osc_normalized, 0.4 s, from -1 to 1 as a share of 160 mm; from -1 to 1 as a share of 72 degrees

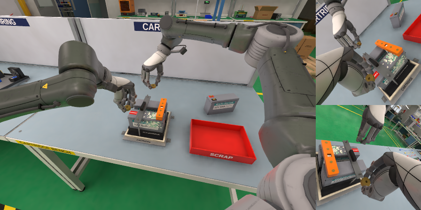R 652 -238 159, -1 1 -100, -10 100 1, 16, tips 16 36 133, 25 71 135, 6 66 135, -11 65 131. L 534 -82 161, 0 1 -100, -60 80 1, 16, tips 16 -35 134, 25 -67 135, 6 -68 135, -11 -62 131. Base. Head -24 39. Camera 134 -36 484, 71 -31 -63, -40 -92 0

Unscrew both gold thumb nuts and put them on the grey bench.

[0.201, -0.393, -0.317, 0.000, 0.000, 0.000, 0.98, 0.003, 0.010, -0.008, 0.001, -0.003, -0.004, 0.000, 0.000, 0.000, 0.000, 0.000, 0.000, 0.405, 0.279, -0.174, 0.001, -0.004, -0.214, 0.97, 0.005, -0.051, -0.024, -0.001, 0.016, -0.009, 0.004, 0.007, -0.003, 0.000, 0.000, 0.000, 0.000, 0.000, 0.000, 0.000, 0.000]
